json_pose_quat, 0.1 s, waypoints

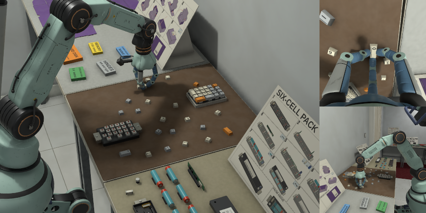R 467 174 14, 0 -1 -100, 63 78 -1, 15, tips 0 -15 146, 15 9 146, -13 7 146. Base. Camera -119 -1418 1199, 30 74 -61, 93 -37 1
{"arm": {"position": [0.467, 0.174, 0.014], "rotation": [0.004, 0.334, 0.942, -0.004], "gripper": 0.015, "thumb": [0.000, -0.015, 0.146], "index": [0.015, 0.009, 0.146], "middle": [-0.013, 0.007, 0.146]}, "base": [0.000, 0.000, 0.000]}

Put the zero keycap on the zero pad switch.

{"arm": {"position": [0.466, 0.174, 0.013], "rotation": [0.003, 0.338, 0.941, 0.000], "gripper": 0.001, "thumb": [0.000, -0.011, 0.145], "index": [0.010, 0.006, 0.144], "middle": [-0.008, 0.005, 0.143]}}
